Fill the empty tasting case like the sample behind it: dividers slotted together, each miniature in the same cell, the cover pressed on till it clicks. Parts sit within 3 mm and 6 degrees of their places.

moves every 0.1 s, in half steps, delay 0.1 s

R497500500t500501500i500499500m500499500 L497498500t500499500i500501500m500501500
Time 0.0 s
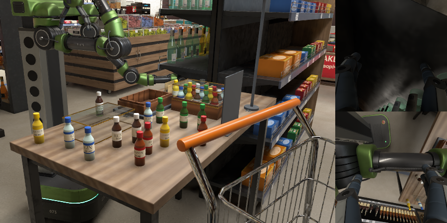C519 R391523622499600500598501479126t500425646i512574647m488574647e444544606 L539670766547588506414545523126t500575645i512426647m488426647e441608751

R494498486500502500500t500509500i500491500m500491500 L500498500501504499500t500491500i500509500m500509500
R489494468501508501500t500512500i500488500m500488500 L503496503506510497500t500488500i500512500m500512500
R478486436503516506500t500511499i500489499m500489499 L511494505513520495500t500489500i500511500m500511500
R463478408506524508500t500510499i500490499m500490499 L519492506521530492500t500489500i500511500m500511500
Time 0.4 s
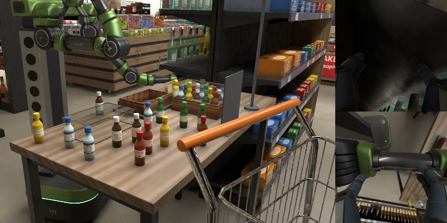C519 R390522619498600500597502476110t500435646i512563647m488563647e442544602 L539670767549587506415545527112t500565646i512436647m488436647e441608751

R443472389510530515500t500511500i500489500m500489500 L526492508528534488500t500489500i500511500m500511500
R424468385516536521500t500512500i500488500m500488500 L529490508532538483500t500489500i500511500m500511500
R410466391524542528500t500512500i500488500m500488500 L533486506536536479500t500489500i500511500m500511500
R402466403528546532500t500512500i500488500m500488500 L536482506536534476500t500489500i500511500m500511500
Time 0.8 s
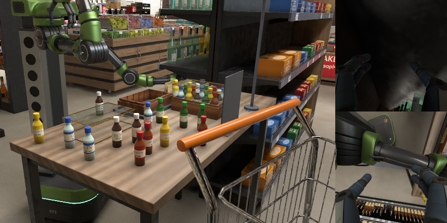C519 R380517600489599509590514459083t500449646i512550647m488550647e423545572 L544668768556582509427545552086t500552646i512449647m488449647e440609749

R398472415535548536500t500512500i500488500m500488500 L534478502534528472500t500489500i500511500m500511500
R400478428541548541500t500512500i500488500m500488500 L531474496529522469500t500489500i500511500m500511500
R408488441547544547500t500512500i500488500m500488500 L525472491522514468500t500489500i500512500m500512500
R415496447551540551500t500512500i500488500m500488500 L519468488513508468500t500488500i500512500m500512500
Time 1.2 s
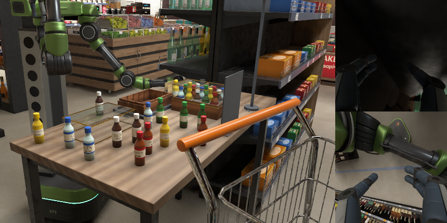C519 R362512586474589537568544442054t500464646i512535647m488535647e393554552 L551664768571569514445543571059t500538646i512463647m488463647e435613746

R426504453554534556500t500503500i500498500m500498500 L509470487505502469500t500488500i500512500m500512500
R435512455558526560500t500512497i500491498m500491498 L501468487496494469500t500497499i500502499m500502499
R446520458563516565500t500502500i500498500m500498500 L490472488488488472500t500491497i500507498m500507498
R453526459566506567500t500511497i500491498m500491498 L483474489479482475500t500495500i500505500m500505500
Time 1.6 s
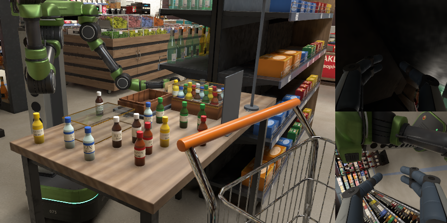C519 R349512577459558570535581453034t500475644i512526646m488526646e374574552 L553658766583554515453551572038t500528645i512473646m488473646e429617745

R462530456569496567500t500499501i500499501m500499501 L473478491471478478500i500504501m500504501
R469534454571486564500t500506498i500495499m500495499 L464484488466474484500t500501501i500500501m500500501
R476538450574476561500t500496502i500502501m500502501 L456488486460470490500t500490497i500508498m500508498
R481542447577468558500 L450492480456468494500t500498500i500502500m500502500
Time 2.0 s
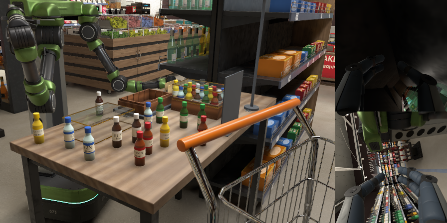C519 R342517569443504582497600494025t500479644i512522646m488522646e366600567 L548655763586547519451568555029t500523645i512477647m488477647e423621744

R487548441577460553500i500502501m500502501 L445498473452468499500t500494498i500505498m500505498
R492554435578456546500 L441502466452470502500t500504502i500498501m500498501
R498560432579452539500 L436504460451470506500t500504501
R502566428579448533500 L435506453451470509500
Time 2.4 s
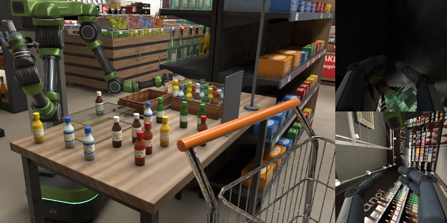C519 R340524557433449555463586535032t500475646i512524647m488524647e361621594 L538654758583552521444580523022t500519645i512481646m488481646e417624744

R508574425579446524500 L432506447452470510500
R512582423580446517500 L430506443455472513500
R519592424582446512500 L430504443457470514500
R522600427581448507500 L432504444459470514500
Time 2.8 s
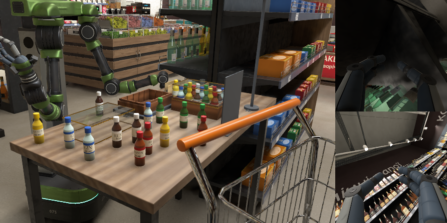C519 R342537542433425500437556553032t500475646i512524647m488524647e357631622 L526656749575563520438578489026t500522645i512479647m488479647e411626744

R526604434578452502500 L436502448465468514500
R526604443574458498500 L440502452471468514500
R528602450571462495500 L446500458474468514500
R528606458570466492500 L449500463475466512500
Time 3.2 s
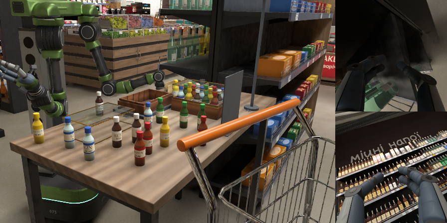C519 R347556529442438448421530553032t500475646i512524647m488524647e354632643 L514656739566573520437567461026t500522645i512479647m488479647e406628743

R529608464570468489500 L452498466478464512500
R530616474573470489500 L450498469481458512500
R532626481576472486500 L450496469481454512500
R531634493582476483500 L450496469481450512500
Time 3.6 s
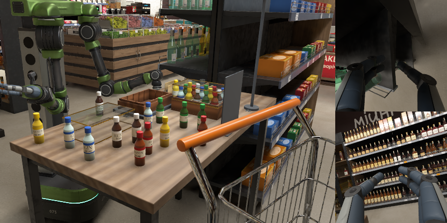C519 R353577522452471417412513546032t500475646i512524647m488524647e352630653 L505657733555580524445556439026t500522645i512479647m488479647e403628742

R528638505583480482500 L450494472479448513500
R529640519584484483500 L451494473479446513500
R529640530584486483500 L453492475481446515500
R531638543586488482500 L454492473481446515500
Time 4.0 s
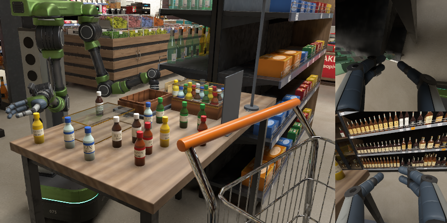C519 R359603523462521410408501539032t500475646i512524647m488524647e352630657 L496656728540587529464544417026t500522645i512479647m488479647e401629741

R534636554584488480500 L454492470479448516500
R542634564584488480500 L454492470479452516500
R548630572584488483500 L454494470481456518500
R555624576583488485500 L454496470481460518500
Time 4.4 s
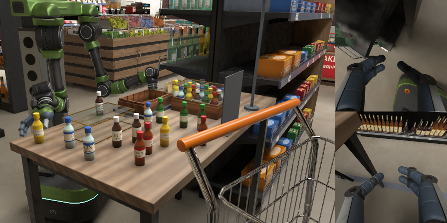C519 R366629533473566430405494531032t500475646i512524647m488524647e352630654 L488655723522594527489530405026t500522645i512479647m488479647e399629741

R560616579580486485500 L454498467481464520500
R562602577577486485500 L455500469482470519500
R562588574570486486500 L458502472484476517500
R551570562558488488500 L465504478486482515500
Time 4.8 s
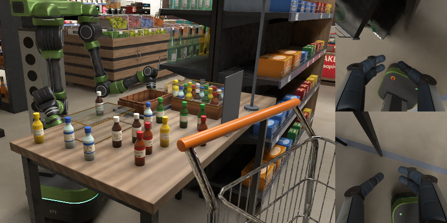C519 R376650548484593468402490519032t500475646i512524647m488524647e353631647 L479655717505598520507519402026t500522645i512479647m488479647e398630741

R541550547542490490500 L474504484490488510500
R525528529525494494500 L484502491495494506500
R512512514
hold
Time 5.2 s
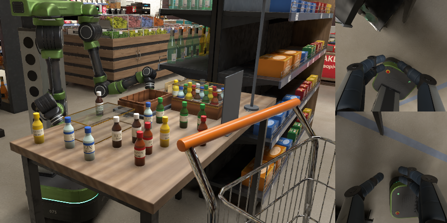C519 R384658556490599491401491511032t500475646i512524647m488524647e354632642 L475655714498599515513515402026t500522645i512479647m488479647e396630741

hold
R500498500500500500500
hold
R500496500 L499496501
R499492501e500492500 L499492501e500492500
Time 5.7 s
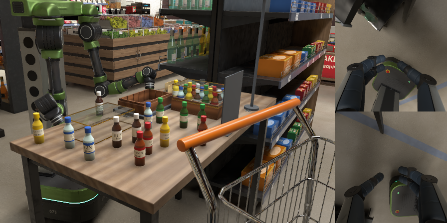C519 R384659556490599491401491511032t500475646i512524647m488524647e354632642 L475655714498599514512514402026t500522645i512479647m488479647e396630741

R499484501e500484500 L499484501e500484500
R497476500e500474500 L500476500e500474500
R497468500e500468500 L500468500e500468500
R499460501e500460500 L500460500e500460500
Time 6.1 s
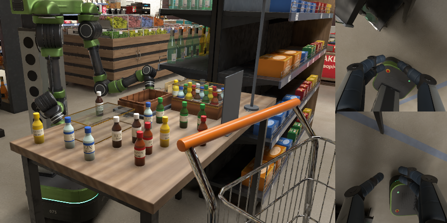C519 R384656556490599491401491511032t500475646i512524647m488524647e354629642 L475652714498599514512514402026t500522645i512479647m488479647e396628741

R499452501e500454500 L499452501e500454500
R499446501e500450497 L497446500e500450500
R499440501e501450496 L497440500e503448500
R500438500e501450496 L499438501e503448500
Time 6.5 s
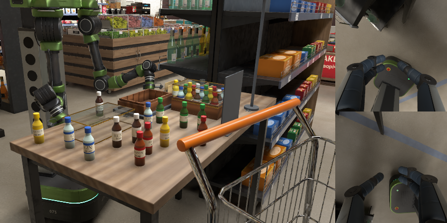C519 R384647556490599491401491511032t500475646i512524647m488524647e354622642 L475644714498599514512514402026t500522645i512479647m488479647e396620741

R500440500e501450496 L499442501e503448500
R499446501e500450497 L499448501e500450500
R499450501e500450500 L499450501e500450500
R499450501e500450500 L499450501e500450500
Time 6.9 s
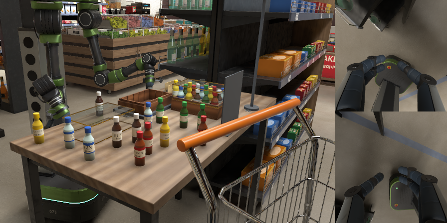C519 R384637556490599491401491511032t500475646i512524647m488524647e354613641 L475634714498599514512514402026t500522645i512479647m488479647e396611741

R499450501e500450500 L499448501e500450500
R499450501e500450500 L499450501e500450500
R499450501e500450500 L499450501e500450500
R497450500e500450500 L499452501e500450500
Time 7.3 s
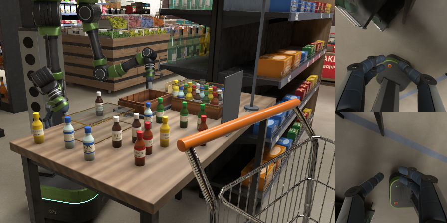C519 R384628556490599491401491511032t500475646i512524647m488524647e354604641 L475625714498599514512514402026t500522645i512479647m488479647e396602741

R497448500e501450499 L499448501e500450500
R499448501e501450499 L497448500e500450500
R500450500e500450500 L497450500e500450500
R500448500e501450499 L499448501e500450500
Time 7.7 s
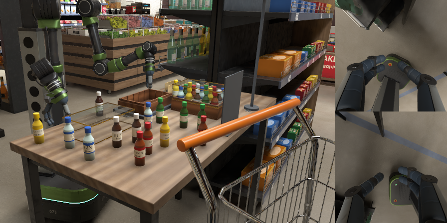C519 R384619556490599491401491511032t500475646i512524647m488524647e354595641 L475616714498599514512514402026t500522645i512479647m488479647e396593741

R499448501e501450499 L499448501e500450500
R499448501e500450500 L499448501e501450501
R499450501e500450500 L499450501e500450500
R499450501e500450500 L499452501e500450500
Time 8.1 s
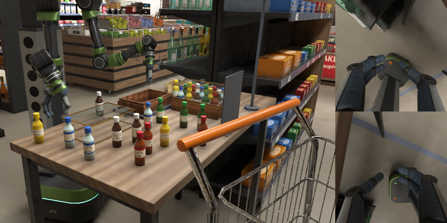C519 R384610556490599491401491511032t500475646i512524647m488524647e354586641 L475607714498599514512514402026t500522645i512479647m488479647e396584741

R499452501e500450500 L499452501e500450500
R499448501e501450499 L499448501e500450500
R499448501e501450499 L499448501e500450500
R497448500e500450500 L499448501e500450500
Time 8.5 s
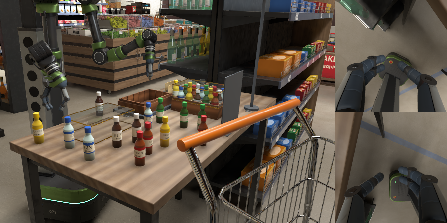C519 R384601556490599491401491511032t500475646i512524647m488524647e354577641 L475598714498599514512514402026t500522645i512479647m488479647e396575741

R497448500e500450500 L499448501e500450500
R499450501e500450500 L499450501e500450500
R499450501e500450500 L497452500e500450500
R499450501e500450500 L497450500e500450500
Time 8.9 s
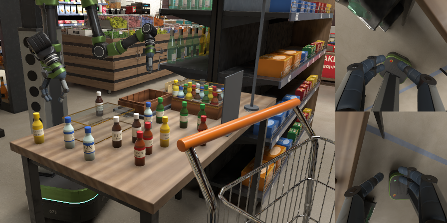C519 R384591556490599491401491511032t500475646i512524647m488524647e354566641 L475588714498599514512514402026t500522645i512479647m488479647e396564741

R499448501e500450500 L499448501e500450500
R499448501e500450500 L499448501e501450501
R499448501e500450500 L499450501e500450500
R499450501e500450500 L499450501e500450500
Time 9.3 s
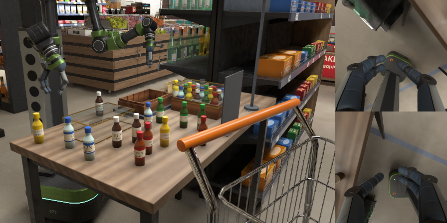C519 R384583556490599491401491511032t500475646i512524647m488524647e354559641 L475580714498599514512514402026t500522645i512479647m488479647e396557741

R499450501e500450500 L499450501e500450500
R499450501e500450500 L499448501e500450500
R499450501e500450500 L499450501e500450500
R497450500e500450500 L499450501e500450500
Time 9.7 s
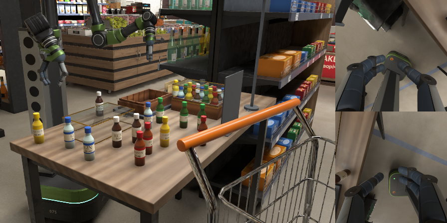C519 R384574556490599491401491511032t500475646i512524647m488524647e354550641 L475571714498599514512514402026t500522645i512479647m488479647e396549741

R497450500e500450500 L499450501e500450500
R499448501e500450500 L499448501e500450500
R499450501e500450500 L497450500e500450500
R497456503e500450503 L497456500e497450500
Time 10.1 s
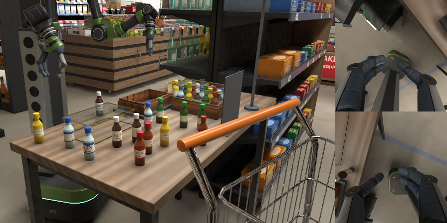C519 R384566556490599491401491511032t500475646i512524647m488524647e354541641 L475562714498599514512514402026t500522645i512479647m488479647e396540741

R497464503e499454504 L499464501e496454502
R497472503e500464503 L499474501e497466500
R499480501e500478500 L499480501e499478501
hold
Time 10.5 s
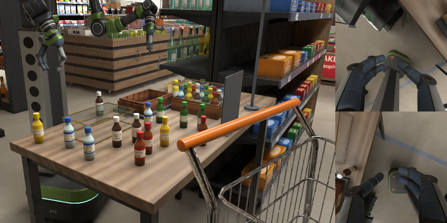C519 R384560556490599491401491511032t500475646i512524647m488524647e354533642 L475557714498599514512515402026t500522645i512479647m488479647e396531741

hold
hold
hold
B501497499
B504491498
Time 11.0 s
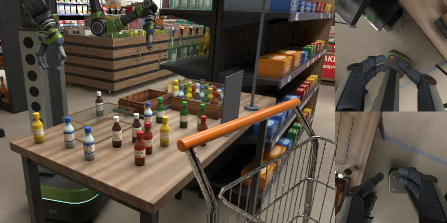C519 R384559556490599491401491511032t500475646i512524647m488524647e354532642 L475556714498599514512514402026t500522645i512479647m488479647e396530741

B509483496
B513475495
L500498492500500500500 B516467493
B519460491
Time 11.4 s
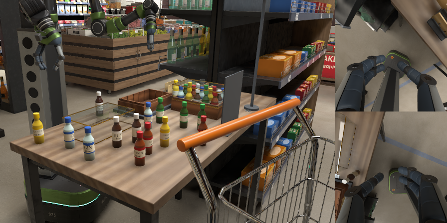C519 R384558548490599491401491512032t500475646i512524647m488524647e355532635 L477556704499599514511514402026t500522645i512479647m488479647e398530733

L498498496 B522453489
B524448488
B526444488
B528441487
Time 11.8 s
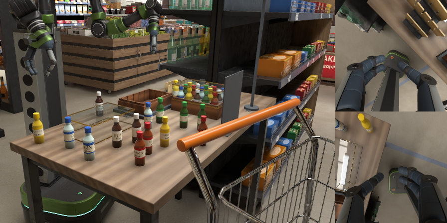C519 R385559523490599492402491516032t500475646i512524647m488524647e358532613 L483556677499599514508514401026t500522645i512479647m488479647e404530710

B529439486
B530438486
B530437486
B530438486
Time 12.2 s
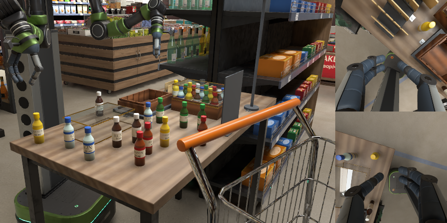C519 R384559493490599492402491520032t500475646i512524647m488524647e361532584 L489556642500599514504514401026t500522645i512479647m488479647e411530680

B528440486
B527443487
B525447488
B523453490
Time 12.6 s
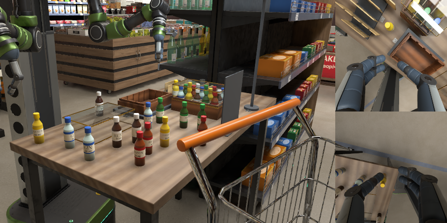C519 R382559463489599493403491524032t500475646i512524647m488524647e362532555 L492556608500599514500514401026t500522645i512479647m488479647e416530649

B520459491
B517465492
B513472494
B509480496
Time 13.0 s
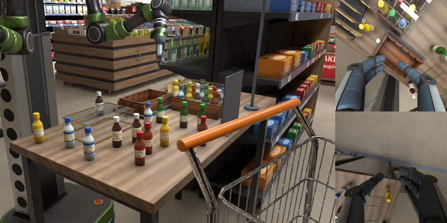C519 R380559444489599493404491526032t500475646i512524647m488524647e363532535 L494556585500599514497514401026t500522645i512479647m488479647e420530627

B505489497
hold
hold
hold
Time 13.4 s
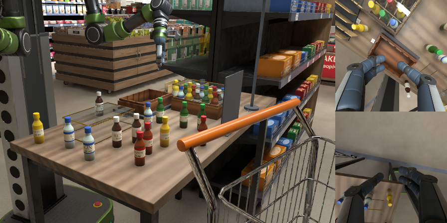C519 R379559439489599493404491527032t500475646i512524647m488524647e363532529 L494555580501599514496514401026t500522645i512479647m488479647e420530620

R499498502
hold
hold
hold
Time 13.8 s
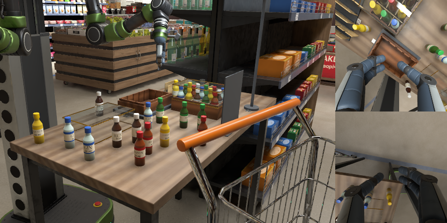C519 R379559440489599493404491527032t500475646i512524647m488524647e363532529 L494556581501599514496514401026t500522645i512479647m488479647e420530620

hold
hold
hold
hold
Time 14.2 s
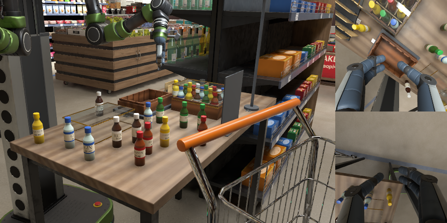C519 R379559439489599493404491527032t500475646i512524647m488524647e363532529 L494555580501599514496514401026t500522645i512479647m488479647e420530620

hold
E504502
E522511
E553525
E587541
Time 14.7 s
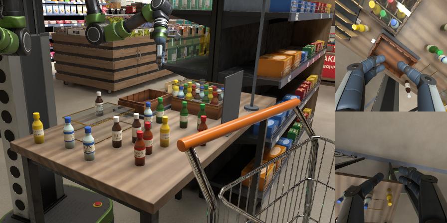C519 R379559439489599493404491527032t500475646i512524647m488524647e363532529 L494556580501599514496514401026t500522645i512479647m488479647e420530620

E614554
E627560
E624559
E604550
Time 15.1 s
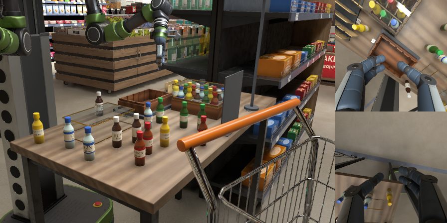C519 R379559440489599493404491527032t500475646i512524647m488524647e363532529 L494556580501599514496514401026t500522645i512479647m488479647e420530620

E571534
hold
hold
hold
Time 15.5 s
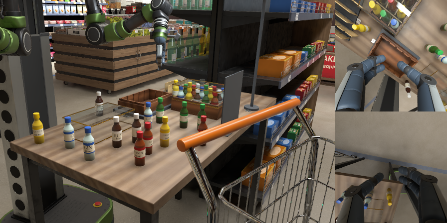C519 R379559440489599493404491527032t500475646i512524647m488524647e363532529 L494556580501599514496514401026t500522645i512479647m488479647e420530620

hold
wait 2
R500498502 L499500504
R512500510500496500500 L505504518500494500500
R531502518502490502500 L509510537498488500500
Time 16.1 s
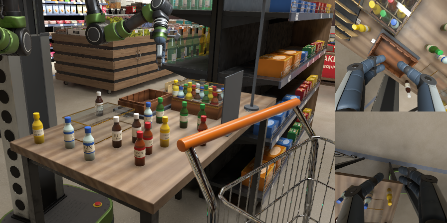C519 R379559440489599493404491527032t500475646i512524647m488524647e363532529 L494556581501599514497514401026t500522645i512479647m488479647e420530620

R557504534502482502500 L521518566498478502500
R583506547505474503500 L529526591498470502500
R601508558505470503500 L536532608499464504500
R608508561505466503500 L539534616497462505500
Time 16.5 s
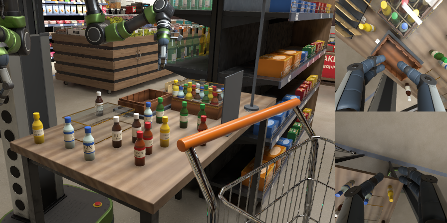C519 R388560444488599494402489517032t500475646i512524647m488524647e362532531 L498558590498599513508513401026t500522645i512479647m488479647e420531622

R610512561507466503500 L539536618497460505500
R610514561507466503500 L539536618498460502500
R610516561507466503500 L537536616498460502500
R607518559507466503500 L539536616498460502500
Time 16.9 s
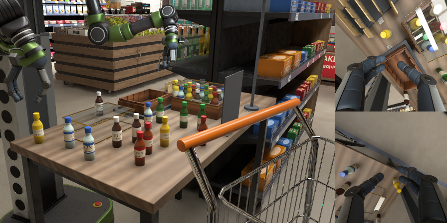C519 R408562455486599494401486497032t500475646i512524647m488524647e360532530 L505565611492599509531511406026t500522645i512479647m488479647e421531626

R605524558507468503500 L539536616499460504500
R597528555506470501500 L539538616499460504500
R575530542504478501500 L537538616498462502500
R549528529504484499500 L537540616498462502500
